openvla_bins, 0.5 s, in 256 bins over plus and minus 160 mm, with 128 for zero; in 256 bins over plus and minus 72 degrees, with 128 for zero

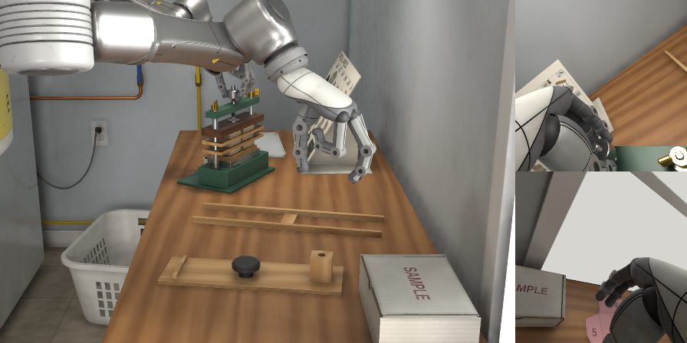R 105 -7 1122, 0 95 31, 87 15 -47, 66, tips 12 10 134, 26 92 136, 7 92 135, -11 44 71. L -61 -201 1953, -1 95 31, -100 -1 -1, 21, tips 15 -31 134, 26 -66 135, 7 -69 135, -11 -46 60. Base. Camera 639, 0 -95 -31

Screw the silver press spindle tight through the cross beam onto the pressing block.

128 128 128 128 128 128 163 128 128 128 128 128 128 128 128 128 128 128 128 127 128 128 128 196 150 15 128 128 128 128 128 128 128 128 128 128 128 128 128 128 128
